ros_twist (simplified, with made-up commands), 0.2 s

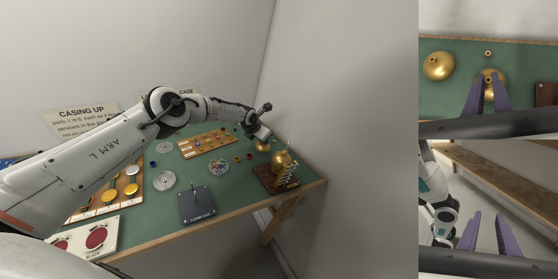R 244 -161 702, 13 88 -46, 99 -14 0, 30. L 746 -17 907, 54 -37 -76, -57 -82 0, 15. Base. Camera 150 31 1361, 72 28 -64, 36 -93 0

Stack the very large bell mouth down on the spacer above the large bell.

right_twist: {linear: {x: 0.000, y: 0.000, z: 0.000}, angular: {x: 0.00, y: 0.00, z: 0.00}}
right_gripper: {position: 0.030}
left_twist: {linear: {x: -0.022, y: -0.002, z: 0.211}, angular: {x: -0.02, y: 0.01, z: -0.11}}
left_gripper: {position: 0.000}
cmd_vel: {linear: {x: 0.000, y: 0.000}, angular: {z: 0.00}}
